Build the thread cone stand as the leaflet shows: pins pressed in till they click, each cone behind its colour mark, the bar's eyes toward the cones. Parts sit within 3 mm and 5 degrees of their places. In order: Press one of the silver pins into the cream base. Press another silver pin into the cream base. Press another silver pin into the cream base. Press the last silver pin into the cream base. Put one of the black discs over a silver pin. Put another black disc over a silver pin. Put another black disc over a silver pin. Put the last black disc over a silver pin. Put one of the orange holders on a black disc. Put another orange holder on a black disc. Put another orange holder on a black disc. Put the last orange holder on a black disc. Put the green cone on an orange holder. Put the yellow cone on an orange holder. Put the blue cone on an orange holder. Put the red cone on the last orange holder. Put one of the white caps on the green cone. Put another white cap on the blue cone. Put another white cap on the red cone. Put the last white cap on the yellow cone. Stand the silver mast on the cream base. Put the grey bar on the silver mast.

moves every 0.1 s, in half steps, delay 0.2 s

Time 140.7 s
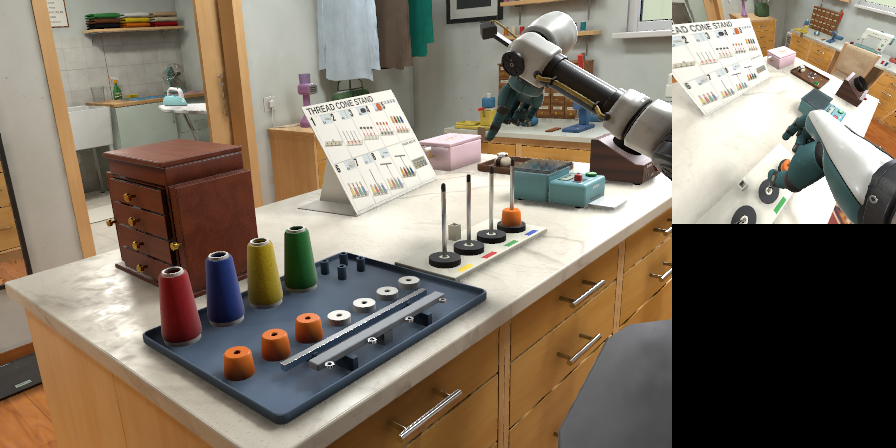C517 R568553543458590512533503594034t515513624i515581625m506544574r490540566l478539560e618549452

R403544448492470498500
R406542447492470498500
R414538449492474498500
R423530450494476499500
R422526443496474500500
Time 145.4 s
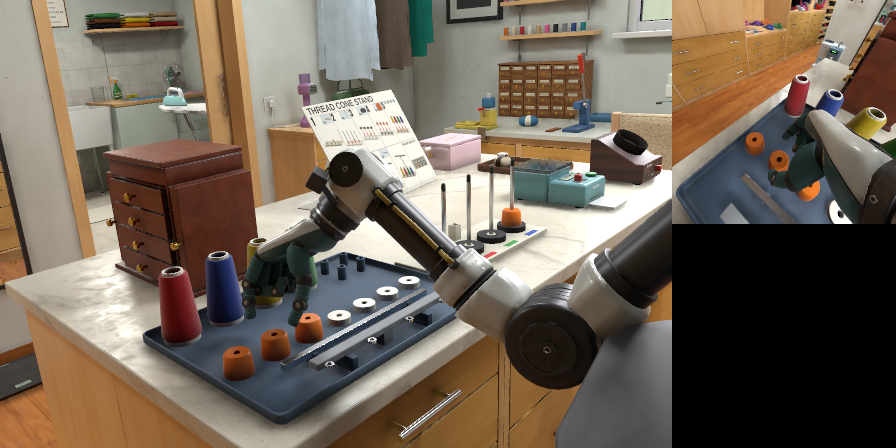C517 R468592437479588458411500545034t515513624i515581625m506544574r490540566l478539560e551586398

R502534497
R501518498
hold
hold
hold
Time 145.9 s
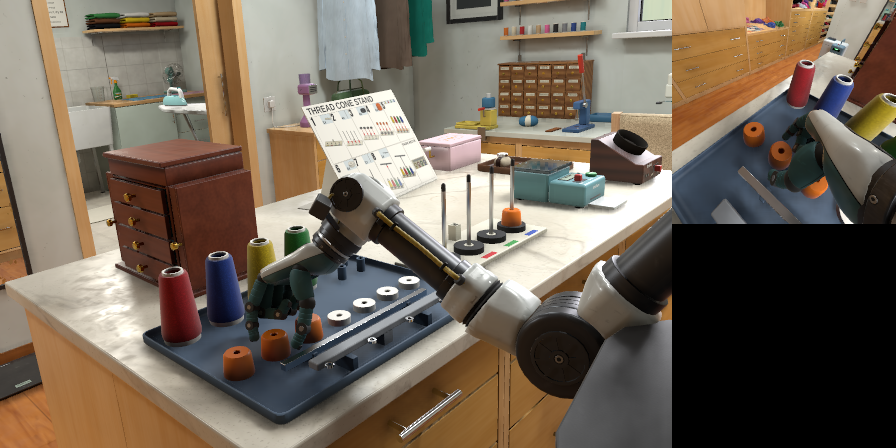C517 R468600437479588458410500544034t515513624i515581625m506544574r490540566l478539560e554588397

R499502497t500505500i500495500
hold
Rt500505500i500495500
Rt500504500i500495500
Rt500504500i500495500
R502502497t500504500i500495500
Rt500504500i500495500
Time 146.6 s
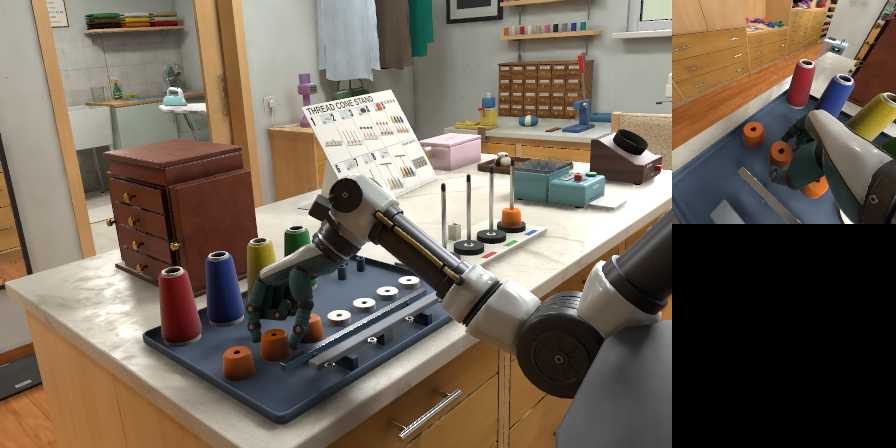C517 R468600437479588458410500544026t515518624i515575625m506544574r490540566l478539560e554588397

Rt500504500i500495500
Rt500503499i500496499
Rt501508498i501491498m500500498r500500498l500501498
Rt501513497i502486496m500500497r500500497l501500497
R499498497t501514497m500500497l501501497
R501480498t501515497i502486496m500500497r500500497l501501497
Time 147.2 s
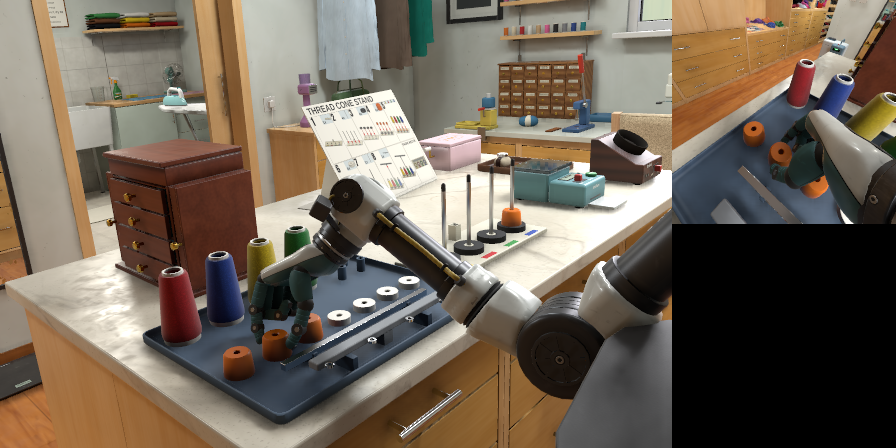C517 R468601437479588458410500544020t515522624i515570625m507544573r490540565l478539559e554588397

R503460502m500500497r500500497
R515454514502508501500m500500497l500500498
R532456528500514500500i501487497m500500497r500500497l500500498
R552458547500522500500
R566456562500528500500m500500497r500501497l500501498
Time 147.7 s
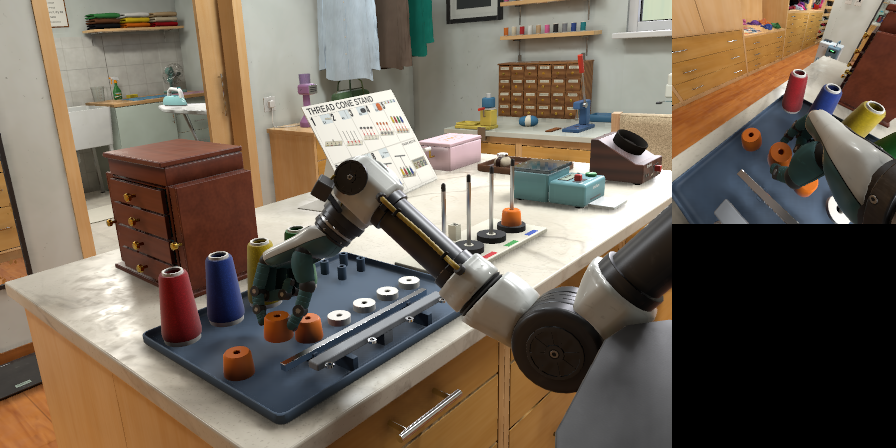C517 R469594438478588458411500546019t515522624i516569625m507544568r490540561l479540555e553587398

R576458568500532500500
R579460572500534500500m500500497r500501498l500501498
R577462571500534500500
R577460571500534500500
R575462570500534500500m500501499r500501499
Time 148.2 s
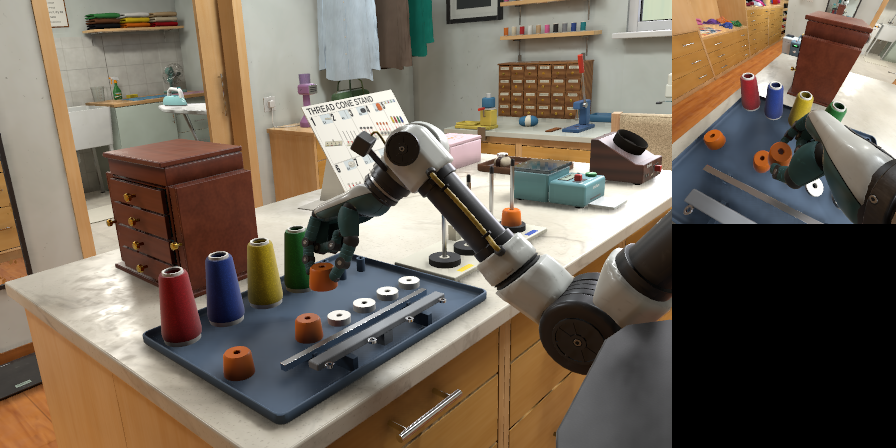C517 R487582456467588466427500569019t515522624i515569625m507544564r490541557l478541552e565589410

R575460570500534500500
R577460571500534500500
R577460571501532498500r499502499
R575462570501532498500
R575460570500534500500
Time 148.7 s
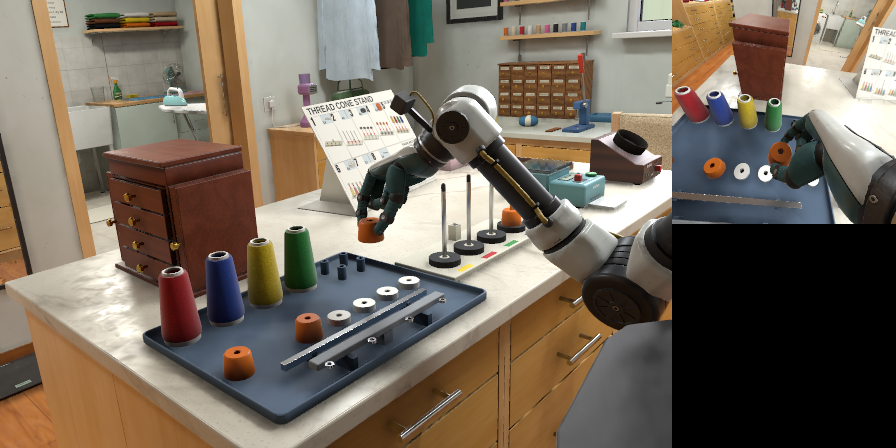C517 R507572476459588477451500587020t515522624i515569625m507545563r490542556l478541551e585586427

R573460569500534500500
R573462569500534500500
R574462571500534500500
R575462570500534500500
R575460570501534498500
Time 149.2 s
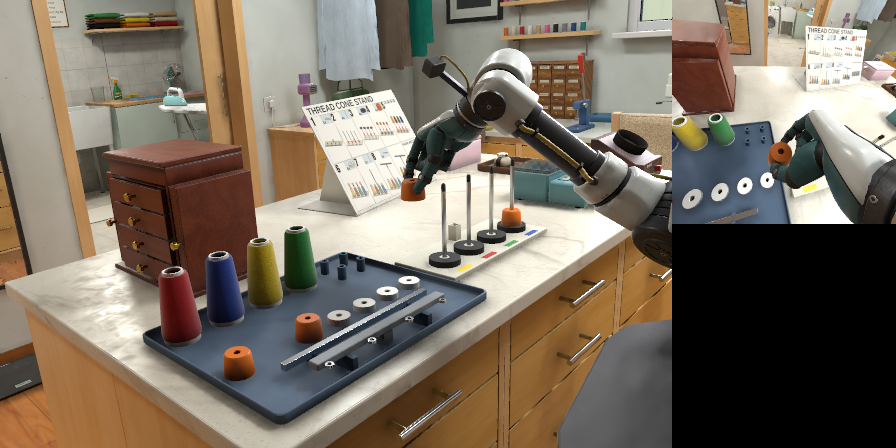C517 R524563493454588489477500597020t515522624i515569625m507545563r490543556l478541551e607572441

R572462570501534498500
R571468569500534500500
R571476569500532500500
R560498556500526500500
R545520542503522499500
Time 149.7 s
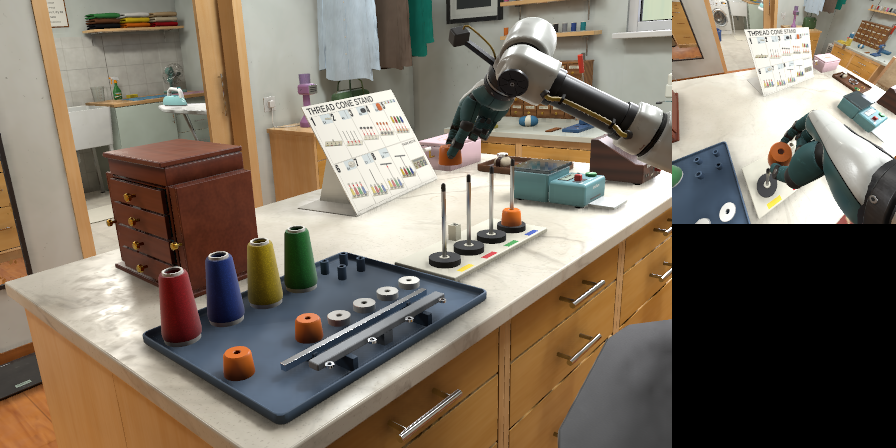C517 R545552514453588504510501600020t515522624i515569625m507545563r490543556l478541551e624553448

R525538524503514499500
R510544511
R503530502500502500500
hold
hold
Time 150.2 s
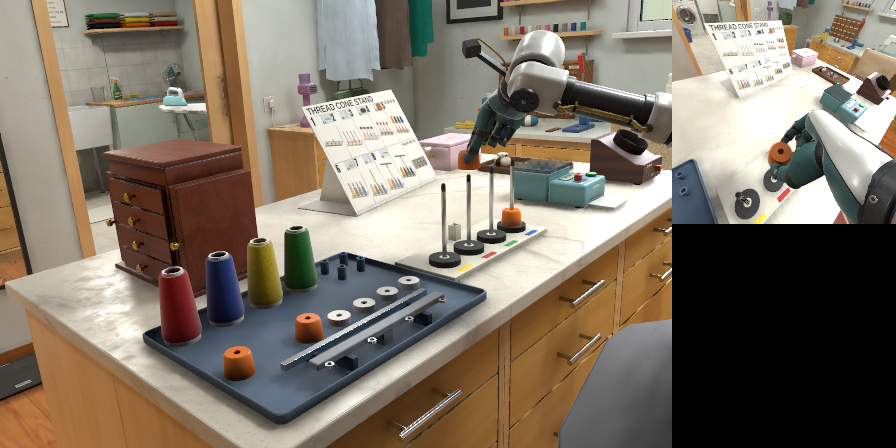C517 R554558522454588511523500597020t515523624i515569625m507545563r490543556l478541551e633545448

hold
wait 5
R496502500
hold
hold
hold
